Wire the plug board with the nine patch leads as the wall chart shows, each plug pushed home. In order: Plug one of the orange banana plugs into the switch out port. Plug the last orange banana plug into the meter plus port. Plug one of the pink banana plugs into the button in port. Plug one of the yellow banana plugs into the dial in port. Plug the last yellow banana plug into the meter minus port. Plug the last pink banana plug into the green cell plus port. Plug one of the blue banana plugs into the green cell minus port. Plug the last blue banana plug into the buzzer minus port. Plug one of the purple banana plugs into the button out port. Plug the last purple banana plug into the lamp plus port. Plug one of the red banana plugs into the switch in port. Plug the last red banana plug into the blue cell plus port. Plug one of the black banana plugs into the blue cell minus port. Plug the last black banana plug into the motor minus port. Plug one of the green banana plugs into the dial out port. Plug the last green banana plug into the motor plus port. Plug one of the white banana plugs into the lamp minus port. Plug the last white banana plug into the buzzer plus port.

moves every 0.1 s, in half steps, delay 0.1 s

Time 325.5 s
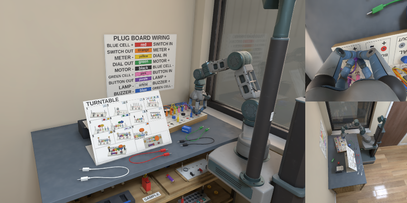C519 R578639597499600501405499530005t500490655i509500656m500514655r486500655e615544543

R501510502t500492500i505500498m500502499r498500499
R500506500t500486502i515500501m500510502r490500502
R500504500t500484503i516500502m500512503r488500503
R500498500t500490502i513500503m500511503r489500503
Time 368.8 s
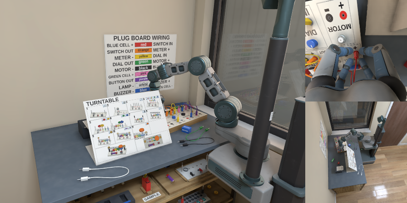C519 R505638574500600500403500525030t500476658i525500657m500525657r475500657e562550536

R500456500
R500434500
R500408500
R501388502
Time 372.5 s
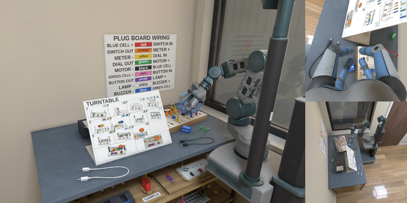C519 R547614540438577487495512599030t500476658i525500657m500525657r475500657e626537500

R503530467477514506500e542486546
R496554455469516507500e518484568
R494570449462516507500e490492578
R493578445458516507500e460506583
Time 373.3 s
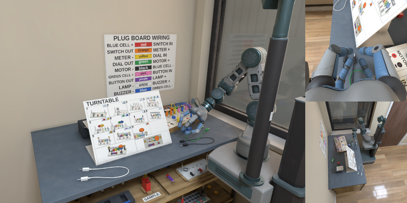C519 R545636522428563470512554583030t500476658i525500657m500525657r475500657e625538527

R500510500
hold
hold
R501518496
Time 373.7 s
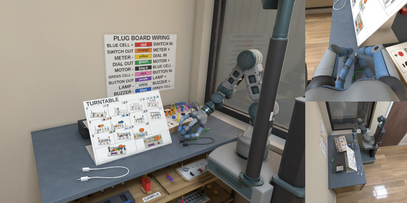C519 R545640521428562469512556582030t500476658i525500657m500525657r475500657e623540530

R501536491501502502500e481522518
R500538494e483526517
R501530497e490526512
R500518500e496518506
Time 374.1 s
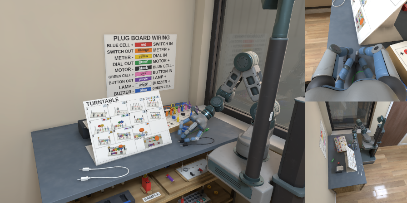C519 R545646520427561470513556582030t500476658i525500657m500525657r475500657e620544533

hold
Rm500501501r499500501
hold
Rt500506500i493500501m500492501r508500501
Rm500482491r518500491
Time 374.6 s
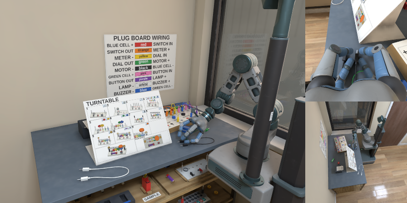C519 R545648520427561470513556582029t500476658i525500657m500524657r477500657e619546533

R500500500i494500500m500483491r517500491
Rm500487492r513500492
Rm499489494r511501494
Rm499489494r511501494
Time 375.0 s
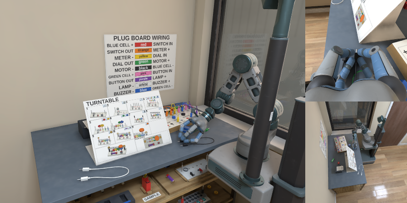C519 R545648520427561470513555582018t500482658i518500658m500518655r482500655e619546533

Rr511501494
Rr511501494
Rr511501494
hold
hold
Rm500486495r513500495
Rm500485493r515500493
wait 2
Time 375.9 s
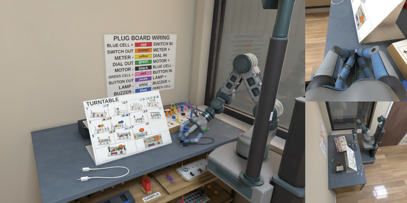C519 R545648520427561470513555582017t500482658i518500658m500518656r482500656e619546533

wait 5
R500476500e522488479
R503448503502500499500e547476449
R513418512517496494500e577456419
R521398522532492488500e595448398
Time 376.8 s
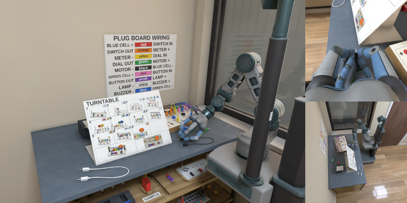C519 R545643521427562470513555583017t500482658i518500658m500518656r482500656e624543529

R526384531542490487500
R531378533548488487500
R528376530549484489500
R523374523547480494500
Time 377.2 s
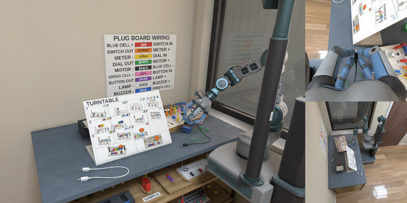C519 R551620527434574485510529595017t500482658i518500657m500518656r482500656e645535508

R516378515544478499500
R512382510540478500500
R510386509537478502500
R510390509535480502500
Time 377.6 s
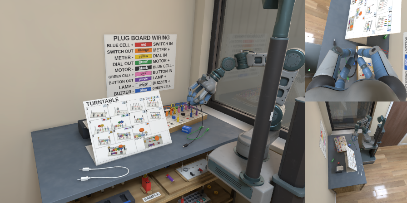C519 R555594531437577500496497600017t500482658i518500657m500518656r482500656e658535498

R509394507535480502500
R509400507532480501500
R505422507526484501500
R504446505519490500500
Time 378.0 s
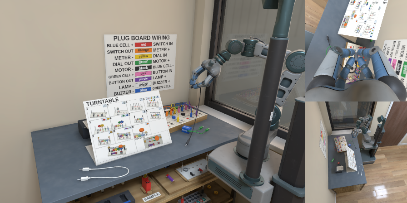C519 R558572533435575509482473595017t500482658i518500657m500518656r482500656e662537497

R501472502
hold
hold
R500502500501500502500
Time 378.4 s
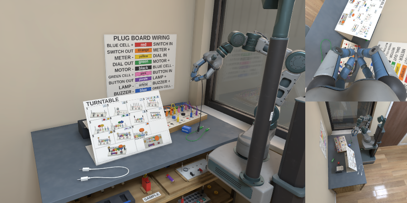C519 R558564533434574513478465591017t500482658i518500657m500518656r482500656e662537498

hold
hold
hold
hold
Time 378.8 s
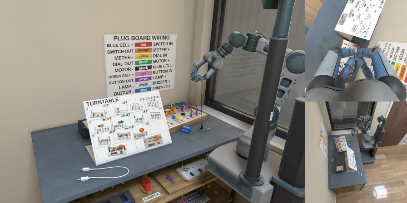C519 R558565533434574513478465591017t500482658i518500657m500518656r482500656e663537497

R496476506510496505500e501496496
R490448512521490512500
R484418521535484519500
R476398534546482526500
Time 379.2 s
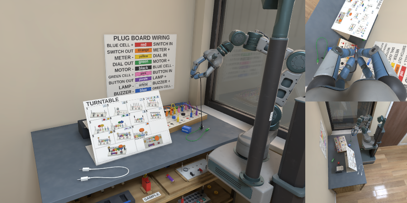C519 R557559535431570516477457587017t500482658i518500657m500518656r482500656e663537497

R471390542556478525500
R466392548562478520500
R458412555564478513500
R450432561565480504500
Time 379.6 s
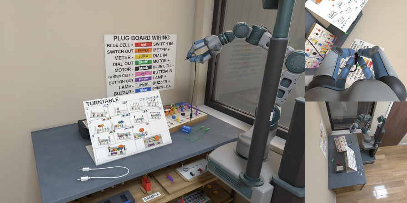C519 R551537543417549527474425560017t500482658i518500657m500518656r482500656e662537498

R440448570565482498500
R430462578564486494500
R421476588559490494500
R417486589555494493500
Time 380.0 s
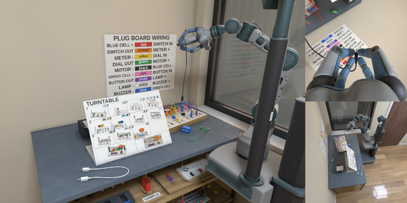C519 R538524557413536535468407516017t500482658i518500657m500518656r482500656e651535505

R411496589552498490500
R405502585549502489500
R399506579547502489500
R395508570545504490500
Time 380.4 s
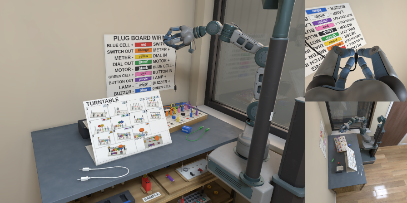C519 R520522576414527544461410480017t500482658i518500657m500518656r482500656e633535516

R395514561542504491500
R392522554535502492500e395530544
R390534550526498495500e397534545
R392544547516496498500
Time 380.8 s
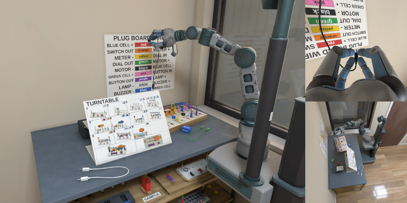C519 R498524590416519551455423455017t500482658i518500657m500518656r482500656e612538525

R391550539510494503500
R399556532506492504500
R418562521503492503500
R431570514500492500500
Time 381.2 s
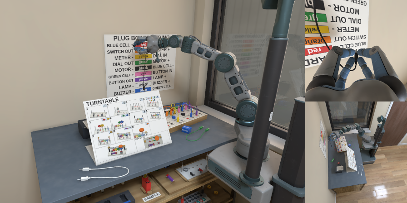C519 R475534598414515549457428446017t500482658i518500657m500518656r482500656e592546534

R438580510495494491500
R441586508491496486500
R450580508488496483500
R463572505488498483500
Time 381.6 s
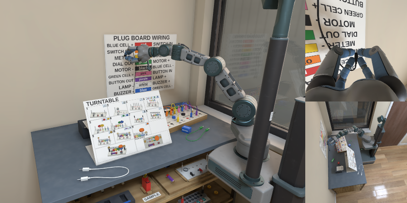C519 R462550601413521545455428446017t500482658i518500657m500518656r482500656e581552539

R492566501488498485500
R517566494490498484500e508508505
R535566492489500481500
R540566488486502479500
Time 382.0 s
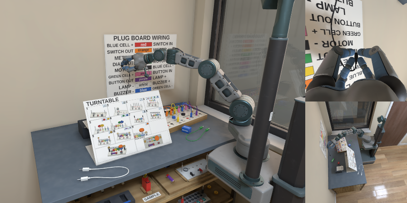C519 R459565601415534541448430451017t500482658i518500657m500518656r482500656e577555541

R541550483489502481500
R541532485491504482500
R529512492494504489500
hold
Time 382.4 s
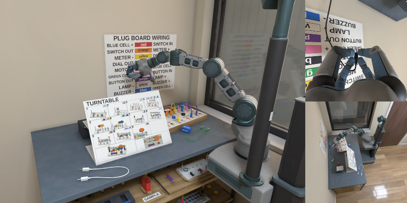C519 R468576598422548539438434458017t500482658i518500657m500518656r482500656e582553539

hold
R500500500499500498500
hold
hold
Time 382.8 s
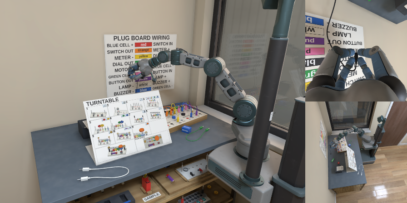C519 R469577598423551539436435459017t500482658i518500657m500518656r482500656e582552539

hold
R530510489497504492500
R562522478495508485500
R581528471491512482500
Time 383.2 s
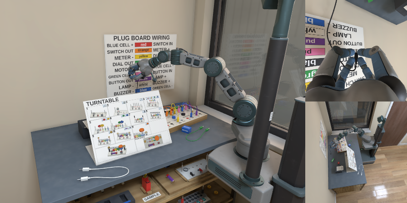C519 R471578597425553540434436461017t500482658i518500657m500518656r482500656e584551538

R583534470489514483500
R582542468489514481500
R584544468489516483500
R581548465489520483500
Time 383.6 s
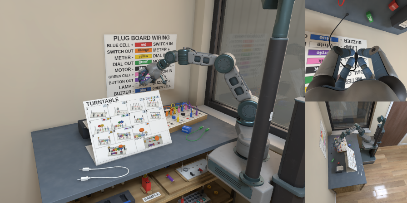C519 R488586591436564542423443471017t500482658i518500657m500518656r482500656e595545531

R574556465489522483500
R568572465491522482500
R562590467492522484500
R550608467493522488500
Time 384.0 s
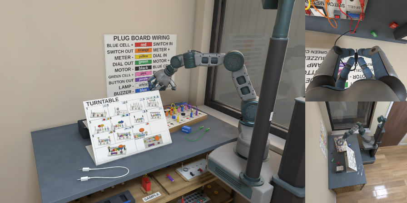C519 R505598584450574546414451486017t500482658i518500657m500518656r482500656e602542525

R536618470497520491500e484516486
R523616475498516494500e473526491
R514606480498512494500
R506580487499508496500
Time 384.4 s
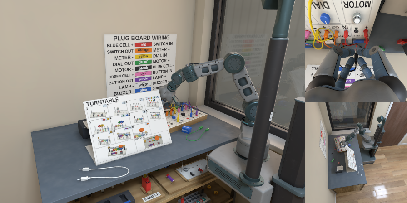C519 R514622578462578550410456500017t500482658i518500657m500518656r482500656e600544522

R502556493
R501526497
R500508500
hold
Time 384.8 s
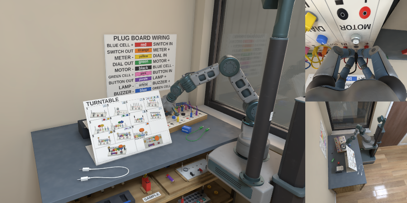C519 R515634576465579551410458504017t500482658i518500657m500518656r482500656e595548522

hold
R502500499
R501502497
R501506497
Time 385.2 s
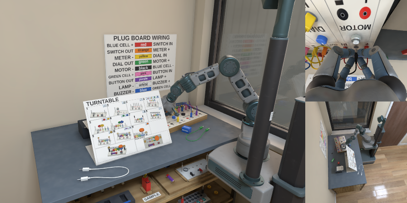C519 R515635576465579551409458504017t500482658i518500657m500518656r482500656e595548522

R499508498
R500508500
R500506500
R500506500
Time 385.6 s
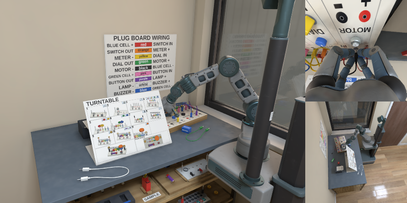C519 R514636576465579551409458504017t500482658i518500657m500518656r482500656e594548522

R500506500
hold
hold
hold
R500504500
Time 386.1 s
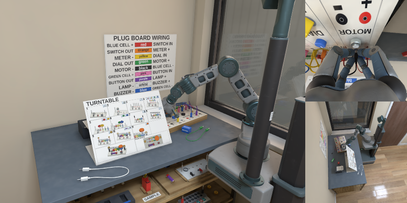C519 R515637576465579551409458504017t500482658i518500657m500518656r482500656e594549522

R500510500
R500510500
R500508500
R500506500
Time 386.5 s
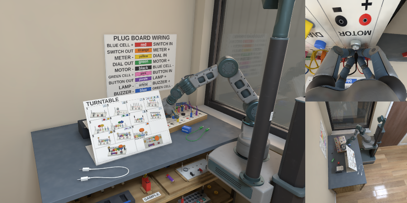C519 R515638576465579551410457504017t500482658i518500657m500518656r482500656e593549523

hold
hold
Rm500489494r511500494
Rm500496498r504500498
R500502500497498497500t500499500i501500500m500501500r499500500
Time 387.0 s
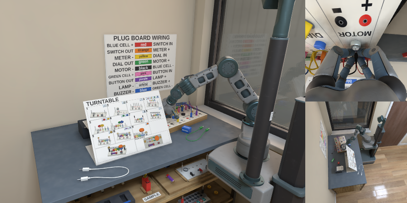C519 R515638576465579551410457504017t500482658i518500657m500518656r482500656e593549523

R499500503494498494500t500496500i504500500m500503500r497500500
R496496506487494488500t500495500i505500500m500504500r496500500
R493492509480490480500
R492488513470486470500
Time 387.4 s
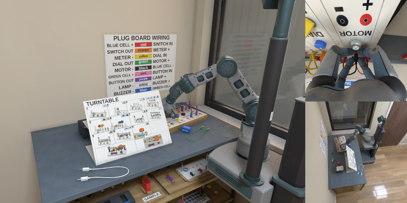C519 R514638576468583546408462504023t500478658i521500657m500521656r479500656e593549524

R488488515464482464500m500503500
R487492517459480464500m500501500
R487494517458478466500
R490498514465480472500m500501501
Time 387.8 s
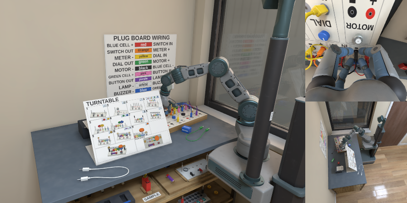C519 R513637578485597522401485498026t500477658i523500658m500521655r478500656e584552534

R493500511471484479500
R498500505483492487500t500499500i501500500m500503502r500500501
R499502504m500504502r499500501
Rm500504502r498500502
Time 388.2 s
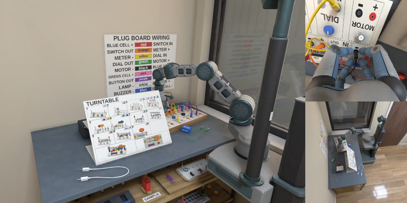C519 R512636579500600500401500489027t500476658i523500658m500522656r477500656e573558543

Ri501500500m500504502
Rr498500501
Rr498500501
hold
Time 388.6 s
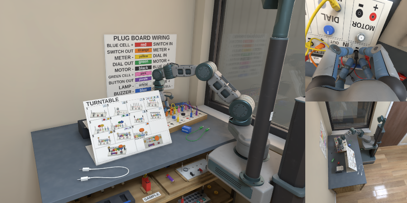C519 R512637579500600500401500489031t500476658i524500658m500526658r476500658e573559544

Rm500501500
Rt500505500i495500500m500494499r505500500
Rm500493499r506500500
Rt500505500i495500500m500493499r506500499
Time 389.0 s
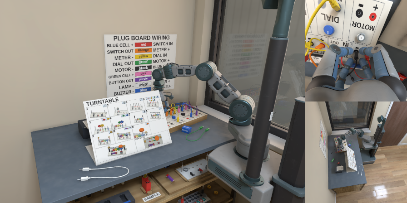C519 R512637579500600500401500489030t500476658i524500658m500525658r476500658e573559544

Rt500505500i495500500m500494500r506500500
Rt500505500i495500500m500495500r506500500
Rt500505500i495500500m500495500r505500500
Rt500506500i495500500m500499500r501500500
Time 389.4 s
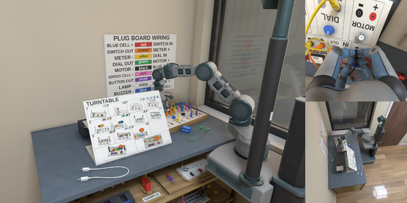C519 R512637580500600500401500489016t500483658i518500658m500518658r483500658e573559544

Rt500507497i491500496m500490495r511500495
Rt500519489i472500483m500471482r530500482
Rt500529480i459500468m500456467r543500467
Rt500522486i466500476m500463475r535500475
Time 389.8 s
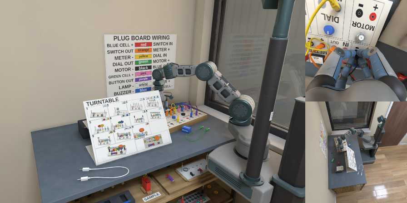C519 R512637580500600500401500489010t500488657i514500657m500517658r486500658e573559544

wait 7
R500500500
hold
hold
R502504499
R502508499
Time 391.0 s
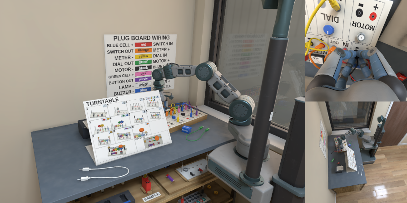C519 R512637580500600500401500489006t500489656i513500657m500514657r488500657e573559544

R502510499t500522485i465500474m500464474r535500474
R503514501t500525482i462500469m500460469r539500469
R503516501t500527480i459500465m500457464r542500464
R502518499t500528479i457500463m500456462r543500462
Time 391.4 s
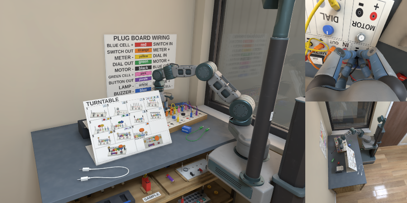C519 R512638580500600500401500489005t500490656i513500657m500514657r488500657e573559544

R502520499
R502522499m500456462
hold
hold
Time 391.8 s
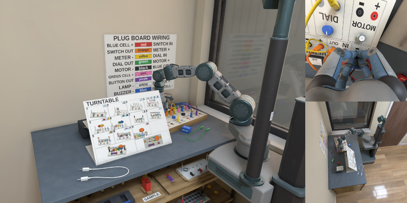C519 R512639580499600500401499489005t500490656i512500657m500514657r488500657e573559544

hold
R500518500e499514503
R500520500
hold
hold
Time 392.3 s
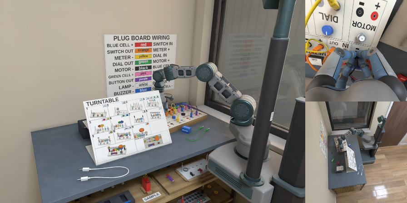C519 R512639580499600500401499489005t500490656i512500657m500514657r488500657e574560544

hold
R500516500t500525482i461500467m500460467r539500467
R500512500t500510492i479500484m500477484r521500484
R500508500t500492500i503500498m500501498r497500498
R500506500t500486502i512500501m500511501r487500501
R502502499t500485503i513500502m500512502r486500502
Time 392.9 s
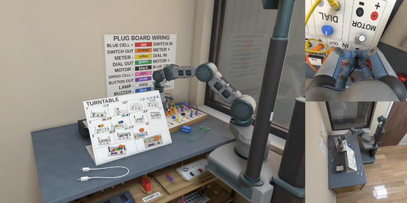C519 R512639580499600500401499489007t500488655i514500656m500514656r487500656e574560544

R502498499t500490502i511500502m500512502r486500502
R502496499t500497501i504500501m500509501r490500502
R500496500t500501500
R500496500i499500500
